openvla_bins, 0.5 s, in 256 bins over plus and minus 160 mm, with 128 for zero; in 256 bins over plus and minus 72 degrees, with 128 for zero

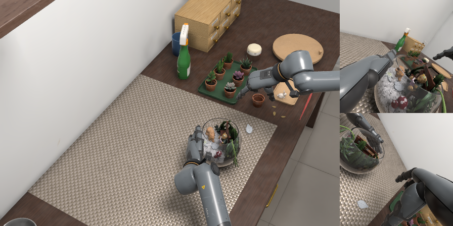R 298 -58 1491, 2 48 88, -99 -13 9, 71, tips 17 -13 122, 29 105 124, 6 44 75, -13 40 67. L 146 113 1453, 75 -9 66, 58 58 -58, 8, tips 58 -103 74, 32 -130 109, 6 -124 121, -19 -118 117. Camera 1206, -2 -70 -72

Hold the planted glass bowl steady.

128 128 128 128 128 128 188 128 128 128 128 128 128 128 128 128 128 128 128 128 128 128 128 128 128 13 128 128 128 128 128 128 128 128 128 128 128 128
